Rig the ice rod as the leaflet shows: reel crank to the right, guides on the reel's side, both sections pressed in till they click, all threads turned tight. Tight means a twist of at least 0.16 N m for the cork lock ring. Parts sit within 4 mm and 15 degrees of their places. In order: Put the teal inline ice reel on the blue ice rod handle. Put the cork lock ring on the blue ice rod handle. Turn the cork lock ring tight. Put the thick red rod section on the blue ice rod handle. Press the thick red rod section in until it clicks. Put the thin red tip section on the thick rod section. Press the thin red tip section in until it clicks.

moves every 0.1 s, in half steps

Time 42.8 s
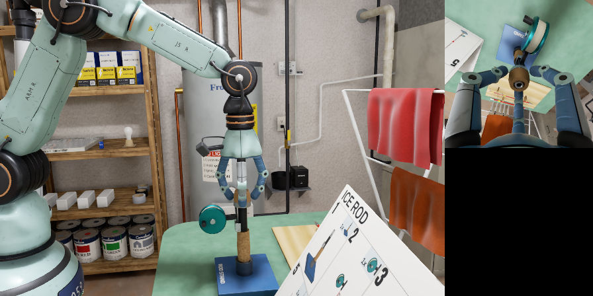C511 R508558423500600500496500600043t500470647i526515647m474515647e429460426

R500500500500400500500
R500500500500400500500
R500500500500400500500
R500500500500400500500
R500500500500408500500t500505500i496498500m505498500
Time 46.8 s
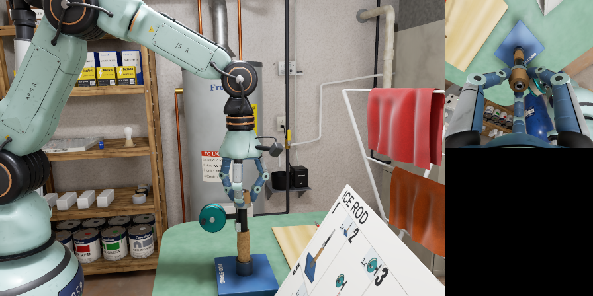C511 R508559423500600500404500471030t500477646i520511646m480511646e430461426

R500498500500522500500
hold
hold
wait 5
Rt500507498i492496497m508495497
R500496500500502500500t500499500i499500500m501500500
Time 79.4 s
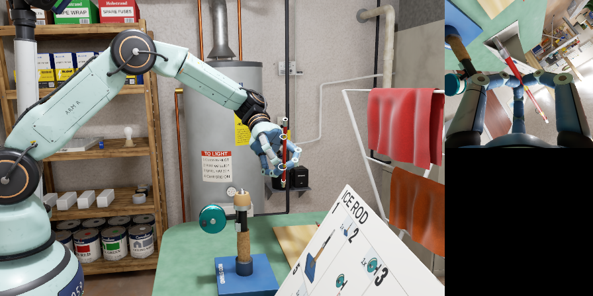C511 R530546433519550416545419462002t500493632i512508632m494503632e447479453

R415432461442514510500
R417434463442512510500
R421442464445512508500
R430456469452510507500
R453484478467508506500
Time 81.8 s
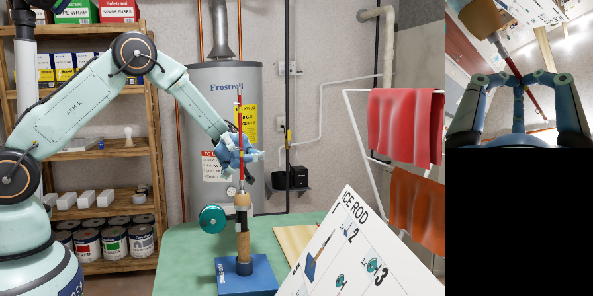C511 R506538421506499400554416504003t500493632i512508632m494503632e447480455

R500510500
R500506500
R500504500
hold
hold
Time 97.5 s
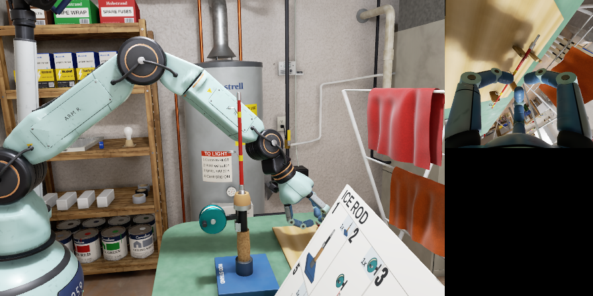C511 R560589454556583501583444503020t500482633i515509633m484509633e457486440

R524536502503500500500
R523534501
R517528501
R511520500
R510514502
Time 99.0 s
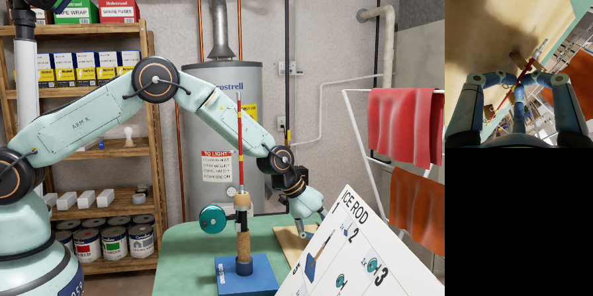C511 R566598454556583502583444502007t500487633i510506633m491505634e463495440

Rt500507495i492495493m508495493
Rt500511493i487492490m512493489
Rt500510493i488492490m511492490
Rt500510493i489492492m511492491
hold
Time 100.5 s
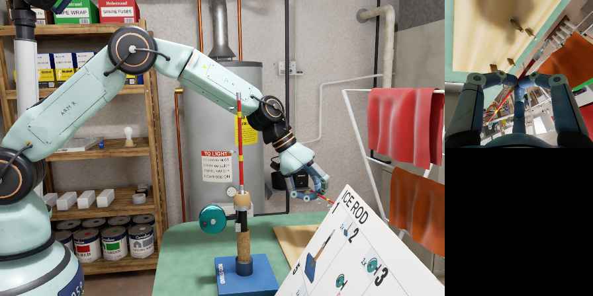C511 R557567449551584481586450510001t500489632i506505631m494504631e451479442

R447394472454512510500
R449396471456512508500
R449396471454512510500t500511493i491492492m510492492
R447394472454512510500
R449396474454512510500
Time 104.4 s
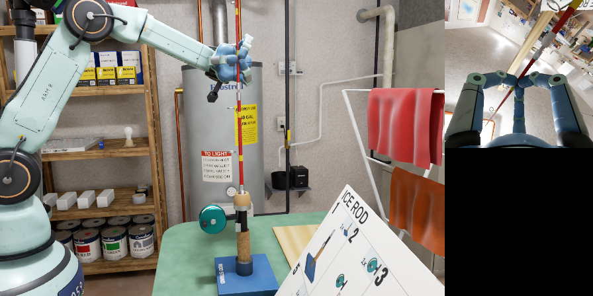C511 R508486421515500401599501515001t500489632i506504631m494504631e426461446

hold
R500500500
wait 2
R500500500500504500500
R500500500500510500500
R500500500500512500500
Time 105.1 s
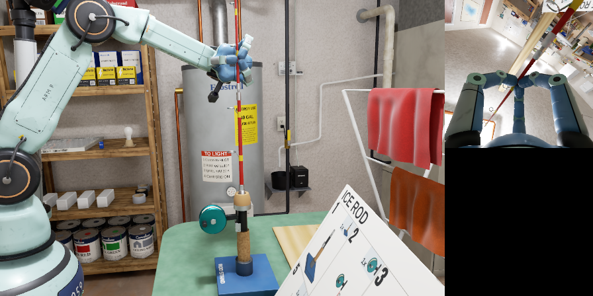C511 R508486421511500401599501511001t500489632i506504631m494504631e428462446

R503500500500510500500t500512490i493491493m507491493
R500502500
R500506500t500509493i494494495m506494495
Rt500503498i498498498m502497498
R500502500t500499500i501500500m499500500
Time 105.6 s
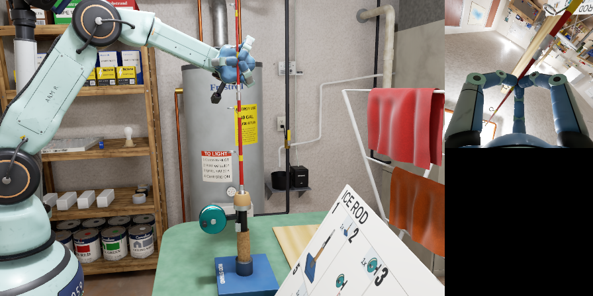C511 R508487421507500400600501507002t500488632i506504631m493504632e430463447

Rt500497500i503501500m497501500
Rt500496500i504502500m496502500
Rt500494500i508504500m492505500
Rt500495500i508504501
Rt500499500i505502501m495502501
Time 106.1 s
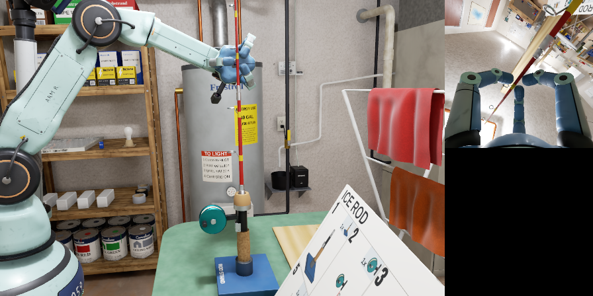C511 R508487421507500400600501507018t500481633i514508632m486509632e430463447

hold
R500500500500492500500
R499500501500480500500
R496500501500472500500
R497500500500466500500
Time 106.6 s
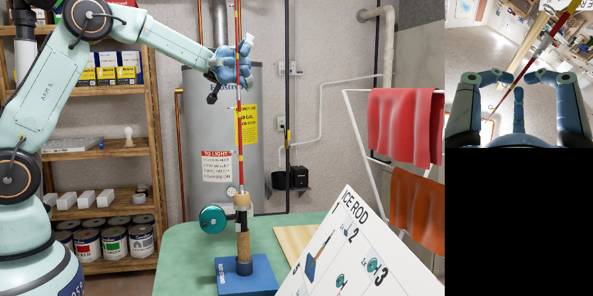C511 R508487421519500402598501519020t500482632i515509632m484509633e424460445

R499500501500462500500
R499500501501462499500
R499500501503462500500
R497500500501462501500
R497500500500464500500
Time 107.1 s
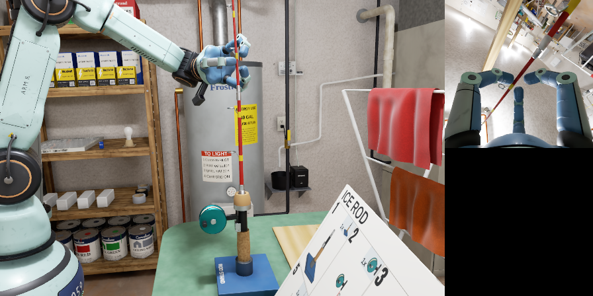C511 R509487422550500413587501550020t500482632i515509632m484509633e408452437

R497500500500464500500
R500500500501462501500
R499500499503462500500
R497500500503462500500
R497500500501464501500
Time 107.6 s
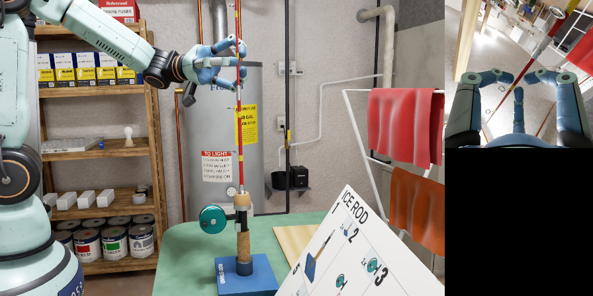C511 R510487422579499439561500579020t500482632i516509632m484509633e391448428

R497500500501470501500
R499500501500478500500
R500500500500484500500
hold
R500500500500496500500
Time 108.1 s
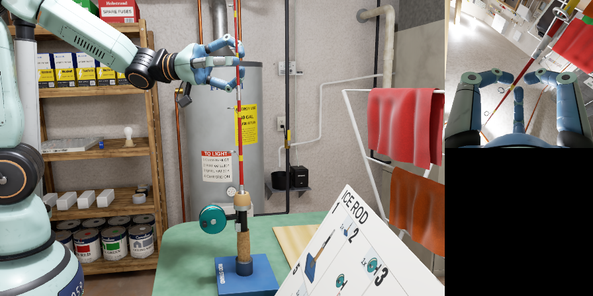C511 R510487423589500455545500589020t500482632i516509632m484509633e382448425

hold
hold
R500500500
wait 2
Rt500502499i498499499m502499499
R499500499t500504498i495497497m506497497
Rt500502499i498499499m503499498
R500500497501502501500t500504498i495497497m505497497
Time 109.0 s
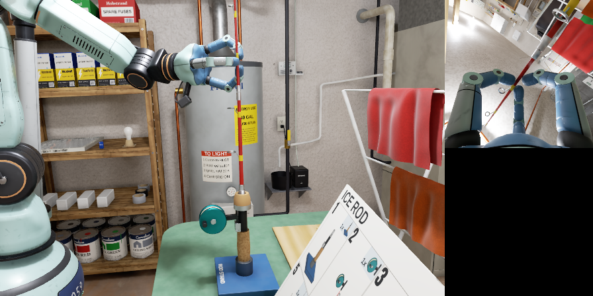C511 R509488423590499456544500590013t500485631i512507630m488507631e382448424

R500500497t500500501i500500501m500500501
Rt500503499i496498498m504498498
Rt500503502i499499503m502499503
Ri498499502m502499502
Rt500498501i498499502m502499502
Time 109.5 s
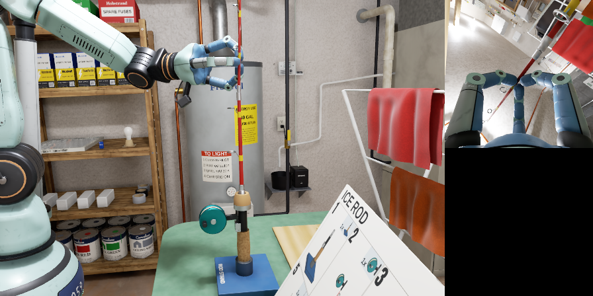C511 R509488422589500455545500589007t500488632i510506631m491505632e382448424

Ri497498501m504498501
Ri496498500m504497500
Ri496497500m504497500
Rt500502499i498499498m503498498
Rt500505498i495498496m505498496
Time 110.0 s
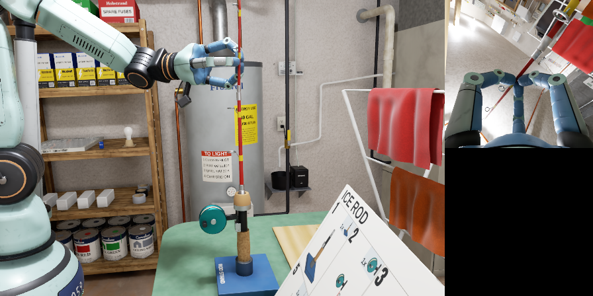C511 R509488423589500455545500589004t500485632i507504633m494503634e382448424

Ri495498496m505498495
R500498500500508500500
R501496501500516500500
R503496503500524500500
R503494500499532499500
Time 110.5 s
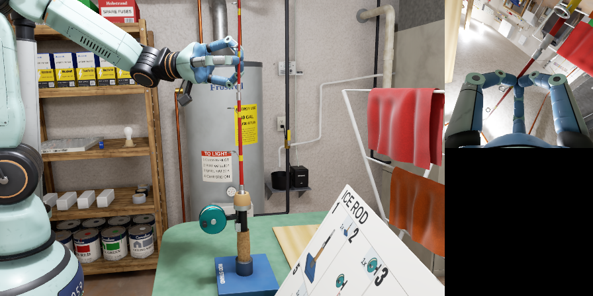C511 R509487422585500448552500585002t500487632i507504632m494503633e386448426

R504498502497534500500
R504500502499534501500
R503500500500534500500
R501500499499534499500
R501500501499534499500
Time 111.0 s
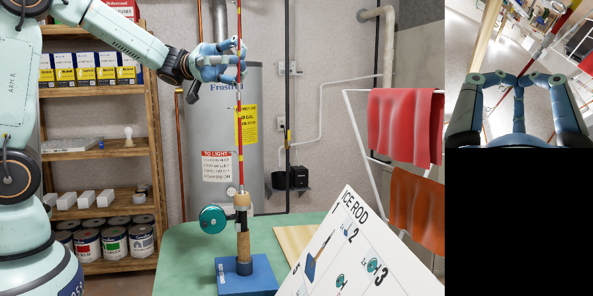C511 R509486422562500422578500562002t500487632i506504632m494503632e402450433

R501500501499534499500
R503500500499534499500
R504500499500532500500
R503500497500534500500
R501502499499534499500
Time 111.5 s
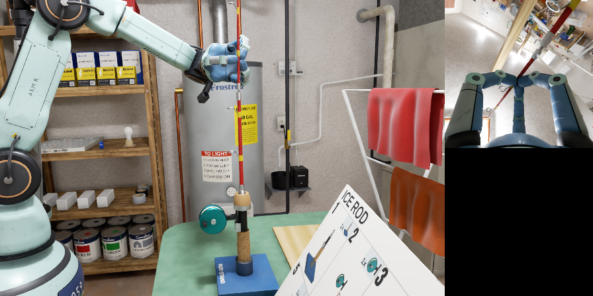C511 R509486421534501406594500534002t500487632i506504632m494503632e417456442

R501502501499526499500
R501500501500520500500
R499498499500514500500
hold
R501500499499502499500
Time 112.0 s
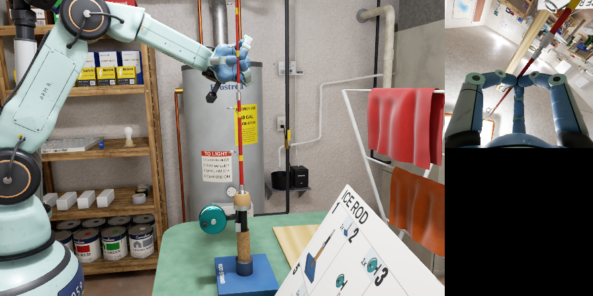C511 R509487421518501402598500518002t500487632i506504632m494503632e425460445

hold
hold
hold
hold
R499500501500492500500
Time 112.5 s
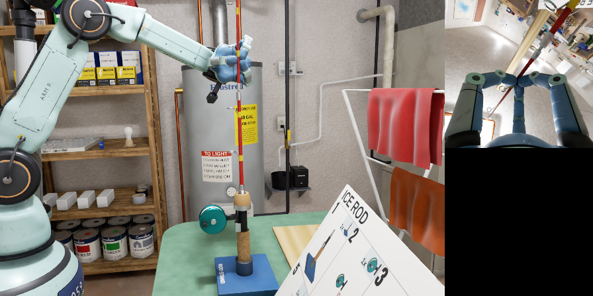C511 R509487421518500402598500518002t500487632i506504632m494503632e425460445

R498500504500484500500
R497500506500482500500
R500504506501482501500
R500506503501488501500
R500506500
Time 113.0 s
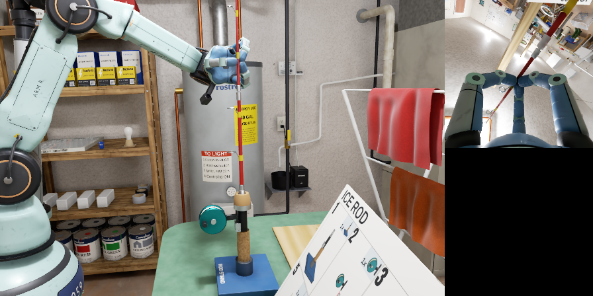C511 R509488422532500405595500532002t500487632i506504632m494503632e419457443

R500508500
R500510500
R501508501
R503508500
hold
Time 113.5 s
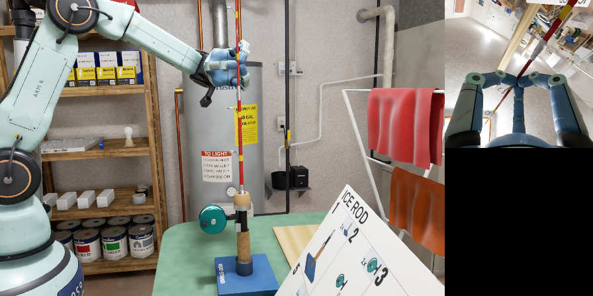C511 R509489422532500405595500532002t500487632i506504632m493503633e419457443

R501506499t500504498i496497497m507497496
Ri495496496m507496495
Rt500505497i494496495m508496494
Rm509496494
Rt500506497i493495494m509495493
Ri492495494m510495493
Rt500507496i492494493m510494492
Ri491494492m511494491
Rt500508495
Ri490493491m512493490
R503502500t500509494i489493490m513493489
R503498500
Rt500510494i488492489m514492488
R500496500t500510493i487492488m514492487
Rt500511493m515492487
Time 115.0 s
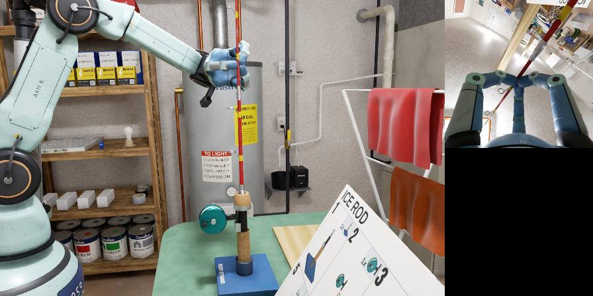C511 R509489422532500405595501532001t500488632i506504632m495503632e419457443

R501496499i486491487m515491486
Rt500512492i485491486m516491485
hold
R500496500i484491485m516491484
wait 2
Rt500510493i487492488m513492487
R500498500t500499499i500500495m500500495
R500500500t500487502i515508500m485509500
R498500504t500482502i520511501m479512501
R492504521t500484502
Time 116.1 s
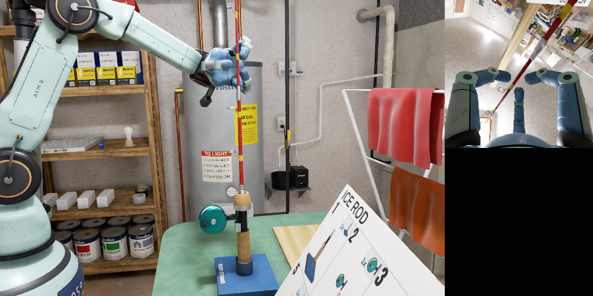C511 R508489423532500405595500532032t500474633i520511632m480512632e419457443

R487504539t500493500
R481502556
R477500570
R474500578
R471500581
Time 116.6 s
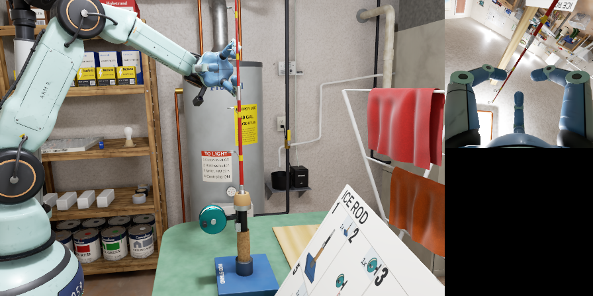C511 R502489441532501405595500532044t500470633i526515632m474515633e419458449

R476500571
R482500555
R490500531
R497500508
hold
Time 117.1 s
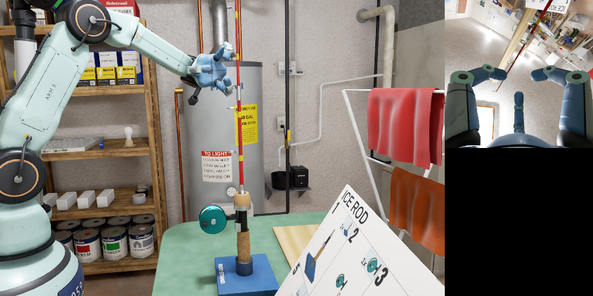C511 R499489451532501405595501532044t500470633i526515632m474515633e420460455

hold
hold
Rt500494505i505503506m495503505
Rt500479513i519511514m481511514
Rt500461514i530518514m470517514
Rt500459508i534520508m466520508
